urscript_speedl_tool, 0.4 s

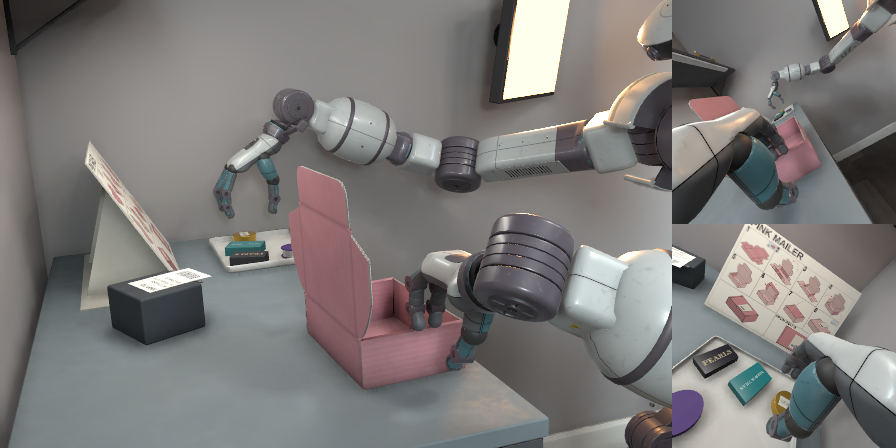R -212 330 1651, -1 100 -2, -97 -1 -26, 77, tips 21 10 153, 30 107 155, 6 107 155. L 116 354 878, -17 89 42, 31 45 -84, 51, tips 22 -23 153, 30 -94 155, 6 -94 154. Base. Camera 1283, -1 22 97, 100 5 0

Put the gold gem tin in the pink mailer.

speedl(in_tool([-0.072, 0.019, 0.040, 0.04, -0.04, 0.32]), a=5) # right
rq_move(90) # right
set_thumb([0.000, 0.000, 0.000]) # right
set_index([0.000, 0.000, 0.000]) # right
set_middle([0.000, 0.000, 0.000]) # right
speedl(in_tool([0.000, 0.000, 0.000, 0.00, 0.00, 0.00]), a=5) # left
rq_move(155) # left
set_thumb([0.000, 0.000, 0.000]) # left
set_index([-0.002, 0.003, 0.000]) # left
set_middle([0.000, 0.000, 0.000]) # left
set_base([0.000, 0.000, 0.000])
